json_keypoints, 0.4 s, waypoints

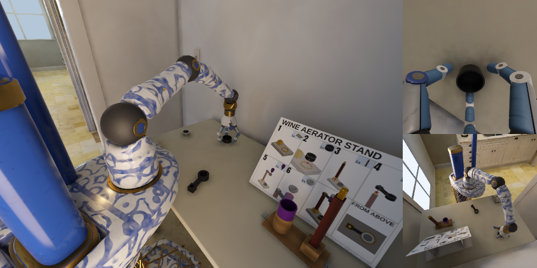R 652 -69 23, 0 0 -100, 0 100 0, 74, tips 0 -45 147, 39 22 147, -39 22 147. Base. Camera -206 -380 562, 76 43 -50, 50 -87 1
{"arm": {"points": [652.4, -68.7, 142.6, 651.8, -116.2, 22.8, 652.0, -22.3, 22.4], "thumb": [0.0, -44.9, 146.6], "index": [39.0, 22.4, 146.9], "middle": [-39.0, 22.4, 146.9]}, "base": [0.0, 0.0, 0.000]}

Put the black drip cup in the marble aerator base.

{"arm": {"points": [652.4, -68.7, 142.7, 651.8, -102.2, 22.9, 651.9, -36.4, 22.6], "thumb": [0.0, -32.2, 146.2], "index": [26.6, 15.8, 146.9], "middle": [-26.5, 15.8, 146.9]}, "base": [-0.1, 0.1, 0.000]}
